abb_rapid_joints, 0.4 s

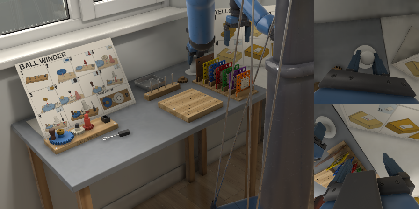R joints -5 22 93 0 -115 5, 550 -177 164, 0 0 -100, 0 -100 0, 94. L joints -25 29 58 -15 -60 -150, 665 -7 62, 50 0 -87, 1 -100 0, 37. Torso joints 697. Base. Camera -1037 717 776, 85 -26 -45, -33 -94 -7
T_ROB_R: MoveAbsJ [-4.7,21.6,93.4,0.0,-115.0,4.7], vmax, fine, tool0;
T_ROB_R: g_MoveTo 94.0;
T_ROB_L: MoveAbsJ [-25.3,29.1,57.5,-14.5,-60.1,-149.9], vmax, fine, tool0;
T_ROB_L: g_MoveTo 36.9;
Set_torso [696.6];
Set_base [0.0,0.0,0.0];

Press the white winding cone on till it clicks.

T_ROB_R: MoveAbsJ [-4.7,21.5,93.6,0.0,-115.1,4.7], vmax, fine, tool0;
T_ROB_L: MoveAbsJ [-24.7,26.5,66.1,-13.8,-65.9,-151.4], vmax, fine, tool0;
T_ROB_L: g_MoveTo 0.0;
Set_base [0.0,0.1,0.0];
